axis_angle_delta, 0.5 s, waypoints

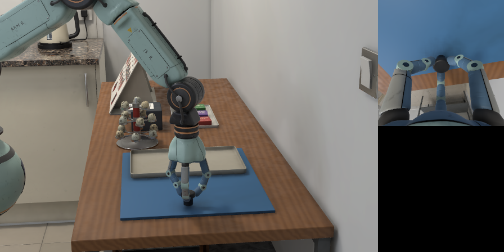R 358 -427 46, 0 -1 -100, 32 -95 1, 27, tips 0 -21 145, 19 11 145, -20 11 146. Base. Camera -391 -1524 637, 54 79 -30, 82 -57 -1

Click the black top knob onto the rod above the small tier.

position: 1.3 4.3 7.0; rotation: 0.67 0.31 0.68 0.7; gripper: 1.3; thumb: 0.0 3.2 -2.1; index: -3.8 -2.3 -3.4; middle: 3.9 -2.2 -3.3
base: 0.0 0.0 0.0
